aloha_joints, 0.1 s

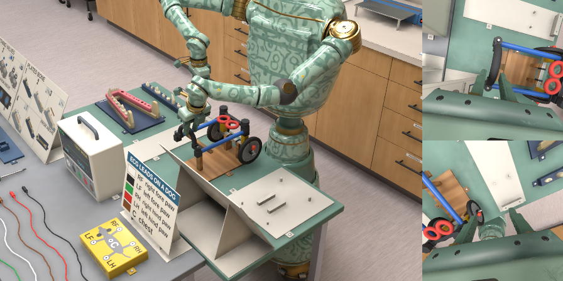R joints 111 55 -125 135 105 -80 122, 323 -228 217, 0 0 -100, -35 -94 0, 70. L joints 69 -3 -52 52 97 -110 -18, 550 -41 219, -6 -32 -94, -99 13 1, 28. Torso joints 411. Base. Camera 1557 1097 1202, -58 -59 -56, -71 71 -2
[1.201, -0.051, -0.909, 0.914, 1.702, -1.928, -0.313, 0.26, 1.934, 0.952, -2.188, 2.349, 1.824, -1.401, 2.134, 0.63, 0.411, 0.000, 0.000, 0.000]

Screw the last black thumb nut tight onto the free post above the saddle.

[1.212, 0.018, -0.903, 1.048, 1.797, -2.028, -0.198, 0.62, 1.934, 0.949, -2.188, 2.350, 1.825, -1.402, 2.138, 0.63, 0.411, 0.000, 0.000, 0.000]
